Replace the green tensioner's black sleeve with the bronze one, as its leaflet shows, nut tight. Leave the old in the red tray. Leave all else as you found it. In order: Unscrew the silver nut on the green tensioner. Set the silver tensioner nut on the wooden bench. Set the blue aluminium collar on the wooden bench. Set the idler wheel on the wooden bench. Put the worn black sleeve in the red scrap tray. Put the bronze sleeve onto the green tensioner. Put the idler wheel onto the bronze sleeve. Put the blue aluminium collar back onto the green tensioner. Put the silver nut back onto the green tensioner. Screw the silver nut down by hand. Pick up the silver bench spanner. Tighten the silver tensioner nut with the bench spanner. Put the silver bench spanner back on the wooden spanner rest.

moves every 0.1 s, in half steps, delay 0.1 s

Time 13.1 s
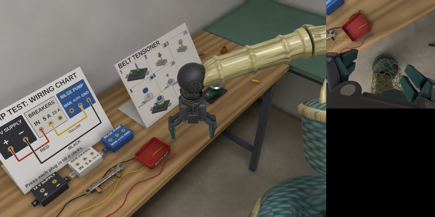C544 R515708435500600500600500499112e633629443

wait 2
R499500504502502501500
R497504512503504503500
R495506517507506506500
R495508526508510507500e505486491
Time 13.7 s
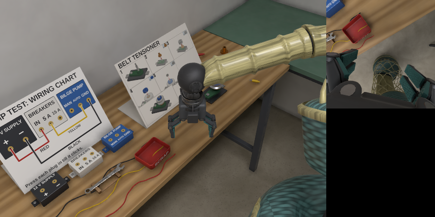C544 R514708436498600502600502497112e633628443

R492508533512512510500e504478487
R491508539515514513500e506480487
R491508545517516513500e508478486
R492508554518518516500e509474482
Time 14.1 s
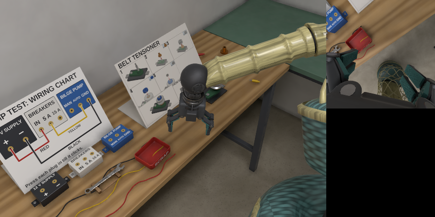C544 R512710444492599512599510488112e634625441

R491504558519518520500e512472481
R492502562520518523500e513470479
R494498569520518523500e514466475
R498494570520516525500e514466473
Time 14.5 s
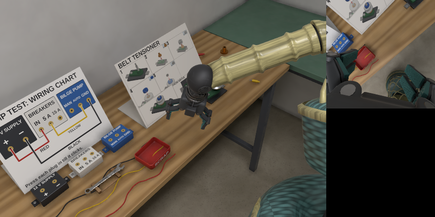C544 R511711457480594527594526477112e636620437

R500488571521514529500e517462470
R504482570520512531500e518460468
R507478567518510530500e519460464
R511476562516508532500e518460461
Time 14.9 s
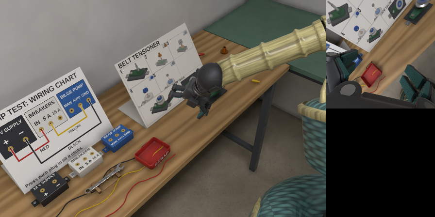C544 R511708472465584542584548474112e639612431

R517472557514504531500e520458460
R523468549510500530500e521458458
R528470540506496529500e522458454
R535470529503492526500e522460452
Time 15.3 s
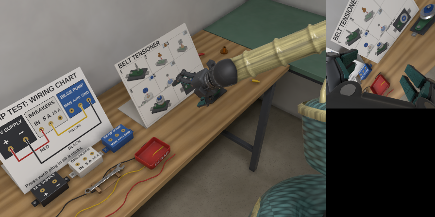C544 R515702484449570550570568477112e643604423

R542472519498490522500e522460452
R552478509492490519500e523462450
R565488505487490517500e524466453
R580498503480492513500e526470454
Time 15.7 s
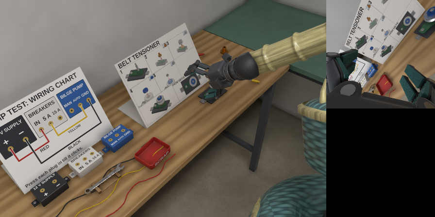C544 R525697487435562544559578479112e648595413

R599508498473494507500e526470455
R612512495472494504500e526472455
R635520500477496493500e522474452
R659526518487496481500e518474453
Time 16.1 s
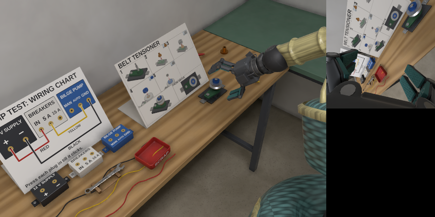C544 R547699487429565529557576468112e655590404

R679528528496496472500e514474454
R689528524499498468500e509476455
R690524514497498468500e507478454
R689518503493500467500e507478456
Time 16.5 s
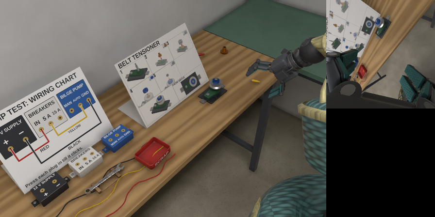C544 R586705491442578524570563467112e661585394

R692514494492502464500e506478458
R688510485491504466500e504480457
R681506474491506468500e504484459
R670504467488506469500e503484463
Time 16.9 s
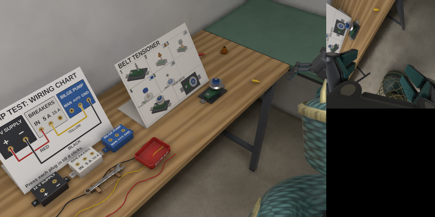C544 R627708488462590519582543462112e666582385

R661500462488506471500e501486467
R650498459487506473500e500488471
R638494455486506475500e500488473
R624492453488508478500e499490475
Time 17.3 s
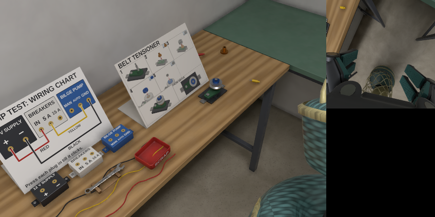C544 R661708479480597512586523455112e669580377

R609492455489508480500e498492479
R596492457489506480500e497494482
R580492463490504485500e498494487
R563492471493504488500e497496489
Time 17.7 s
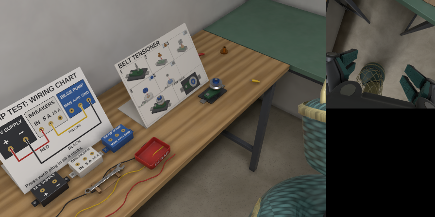C544 R684707469494600504586508449112e671578371

R547494476495504490500e496496493
R532496484496502493500e495498496
R517496492497500495500e496498501
R504498499499500498500e498500501
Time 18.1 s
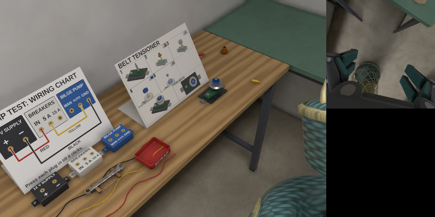C544 R694706463499600500585501447112e671577368

hold
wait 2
R500500500
hold
B502500506
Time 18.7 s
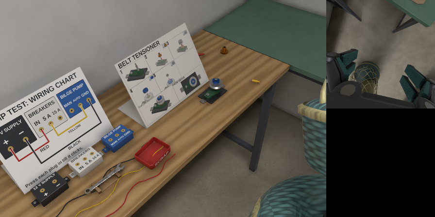C544 R694706463500600500585500447112e671577368

B505500516
B509500529
R494500505 B513500541
B517501552
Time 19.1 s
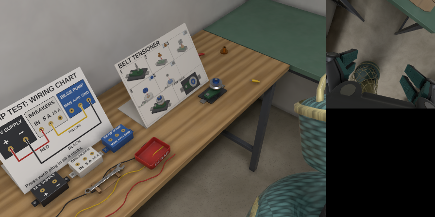C544 R685706473500600500588500452112e669578375

R495500503 B520501562
R495500503 B522501568
B524502573
B525502577
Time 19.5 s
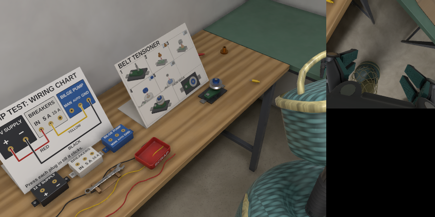C544 R652706500500600500595500469112e656578399

R496500501 B526502577
B525502575
B524502572
B522502566
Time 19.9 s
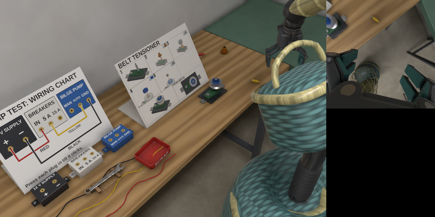C544 R606706524500600500600500492112e633578426

B519501558
R503498497 B516501548
B513501539
R502498499 B509501527
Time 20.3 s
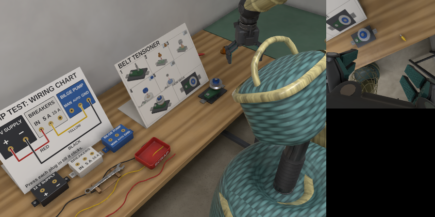C544 R571706533500600500600500508112e611577442

B504500514
R505498497
hold
hold
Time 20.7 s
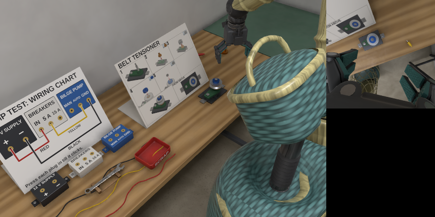C544 R564706534500600500599500512112e605577446

R498500501
hold
hold
R490512505500490500460
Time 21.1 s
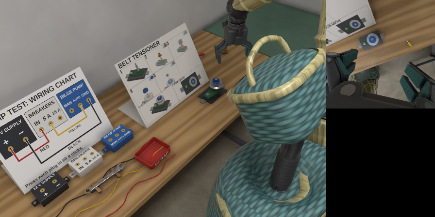C544 R563706535500600500599500512112e605577446

R480530513500476500460
R467552521500460500460
R459566527500448500460
R454570530500444500474
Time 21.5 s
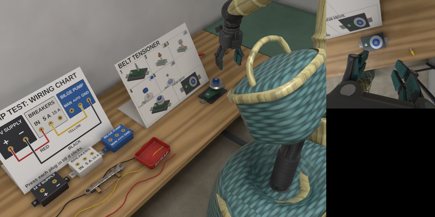C544 R558713538500600500594500533068e606581453

R454566530502446501500
R465552521502460501500
R478532512501474502500
R488512505501486502500
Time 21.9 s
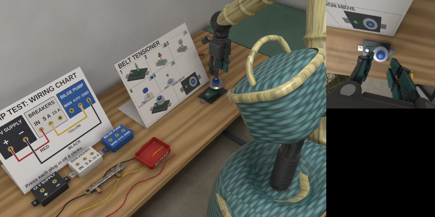C544 R550726544501600500578500563045e604590468

hold
hold
R501500498
R501500498500502500478
R500506500500512500500
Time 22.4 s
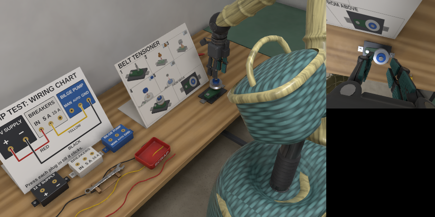C544 R549727544500600500575500566045e605592470

R500512500500524500500
R498516501500530500500e472500502
R498518499501532498500e470500502
R500518500501534498500e468500501
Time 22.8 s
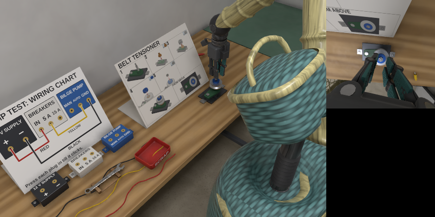C544 R549730544500600500584500554023e601592470

R500516500500534500500e469500499
R500514500500526500500
R500516500500518500500
R500518500500510500500
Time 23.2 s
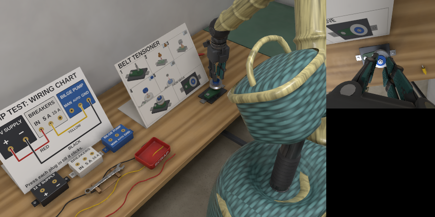C544 R549733544500600500594500534023e594592470

R500518500500504500477
R498512499500500500500
hold
hold
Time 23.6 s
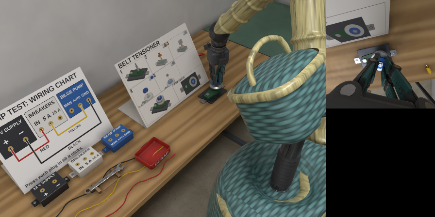C544 R549737544500600500596500529009e592593472

R502500499500496500500
R501500498500476500500
R501500498500456500500
R501500498500444500500
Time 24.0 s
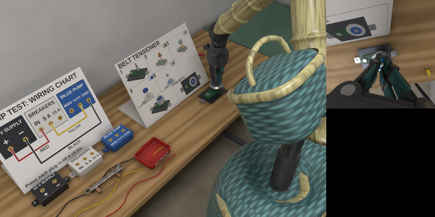C544 R549737544500600500593500536008e594593473

R501498498500440500500
R501498498500426500500
R501498498500410500500
R501498498498402501500e587538532
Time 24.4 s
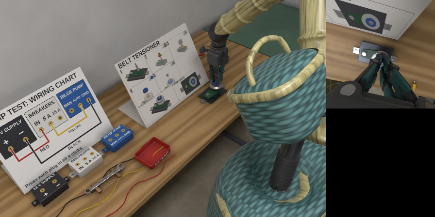C544 R549737544501600501567499574008e603596476

R501498498498400501500
R501498498499400502500
R501498498499402502500
R501498498499402502500e573550530
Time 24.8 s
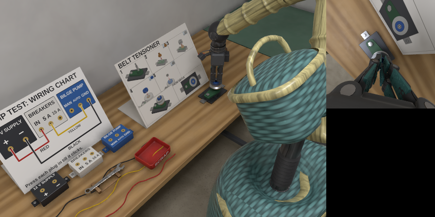C544 R549737544501600500501500600008e619604482

R501498498499400502500
R501498498500402500500
R501498498500402500500e558554523
R501498498498402499500
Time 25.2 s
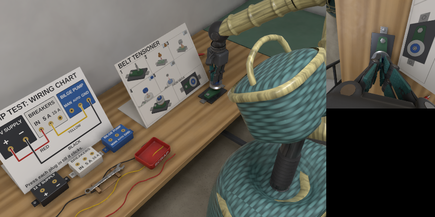C544 R549737544500600501434500575008e632613487

R501498498498408501500
R501498498499442502500
hold
R501498498500498500500
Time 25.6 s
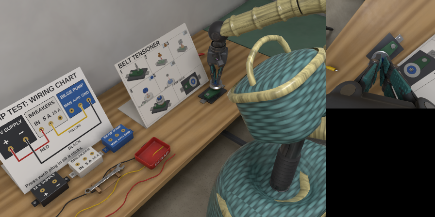C544 R549737544500600500403500523008e641622491

hold
R501498498500500500515
R501498498500502500500
R501498498500506500500
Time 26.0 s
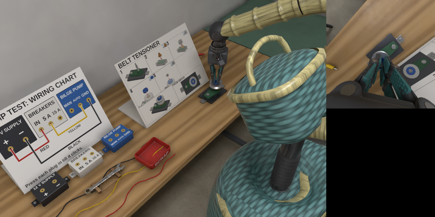C544 R549737544500600500402500521016e641623491

hold
R498498499500510500500
R498498499500546500500e481482492
R500498500500588500500
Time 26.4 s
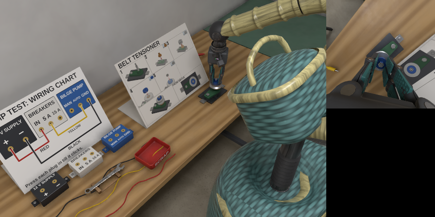C544 R549737544500600500405500530023e641622490

R499496498501610498500
R499496498501616498500e440444476
R498498499500618500500
R500500500500618500500
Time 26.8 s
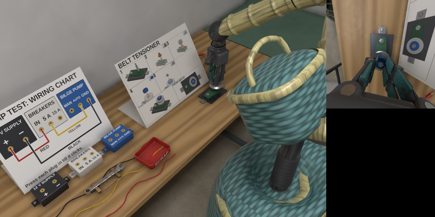C544 R549736544500600500456500590023e631612486

R500498500500616500500
R499498498500618500500
R499498498500618500500e418458467
R500500500500618500500
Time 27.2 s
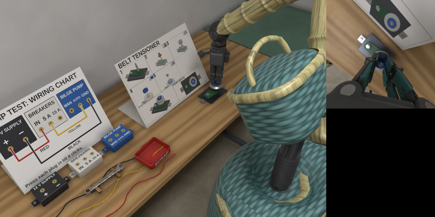C544 R549736544500600500541500591023e614601480

R500500500500618500500
R500498500501618498500
R499496498501616498500e409478469
R499498498500616500500
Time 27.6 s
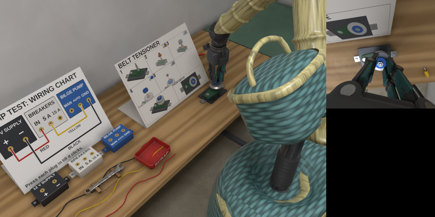C544 R549736544500600500596500526023e594593472

R502502501500616500500
R502500501500618500500
R498498499500618500500
R499498498500614500500
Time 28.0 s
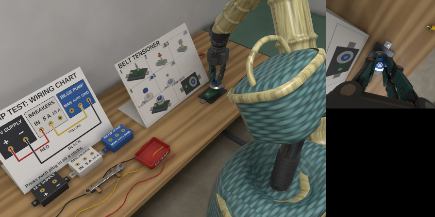C544 R549736544500600500582500443023e575591466

R500502500500598500500
R500504500500574500477
R500502500500544500500
R501500498500518500500
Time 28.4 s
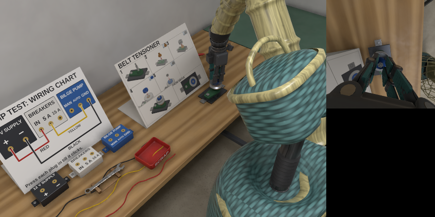C544 R549737544500600500530500405012e557593461

hold
R501500498498494499500
R501500498499456498500
R501500498500410500500e576488525
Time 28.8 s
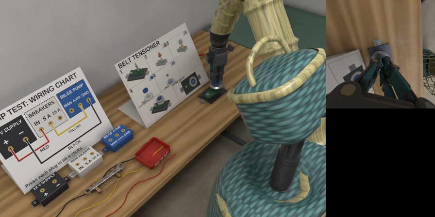C544 R549737544500600500531500405008e556593460

R502500499500384500500
R502500499499378502500
R501500498498380501500
R501500498498380501500e608508536
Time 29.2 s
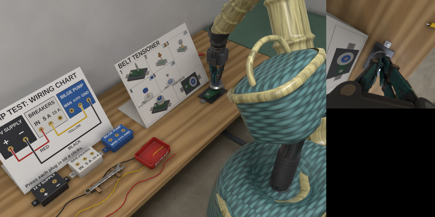C544 R549737544501600501591500458008e572591465

R501500498499378502500
R501500498499378502500
R501500498498380501500
R501500498498380501500e605534539
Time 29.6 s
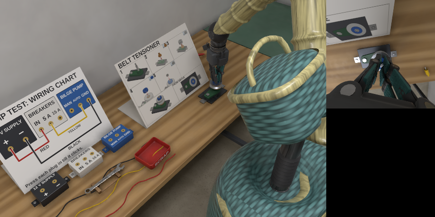C544 R549737544501600501590499544008e593593472

R501500498498380501500
R501500498499380502500
R501500498499382502500e597550537
R501500498499380502500
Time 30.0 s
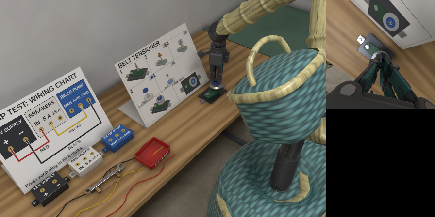C544 R549737544501600500523499597008e613600479

R501500498498380501500
R501500498498380501500e580564532
R501500498499382502500
R501500498499386502500
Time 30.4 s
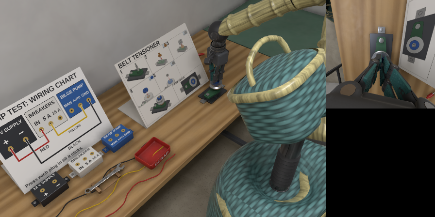C544 R549737544501600500439500579008e630612486

R501500498499402502500e551552524
R501500498500422500515
R501500498500454500500
hold
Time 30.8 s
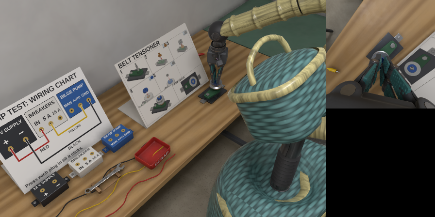C544 R549737544501600501403500525011e640622491

R498498499499500502500
R498496499500506500500
R500496500500540500500e487486494
R499498498500584500500
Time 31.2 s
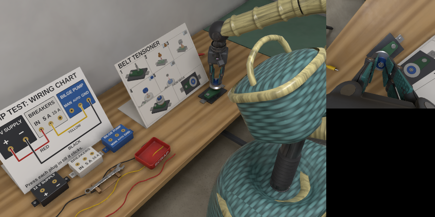C544 R549737544500600500404500528023e641623491

R499498498500610500500
R499496498500618500500e443444475
R498498499500620500500
R500500500500620500500
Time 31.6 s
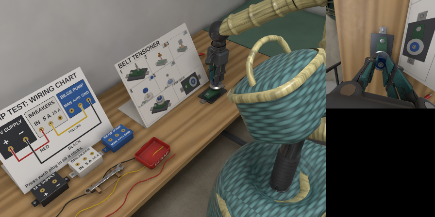C544 R549736544500600500454500589023e632613487

R500500500501620498500e424446469
R499498498501620498500
R499498498500620500500
R500498500500620500500
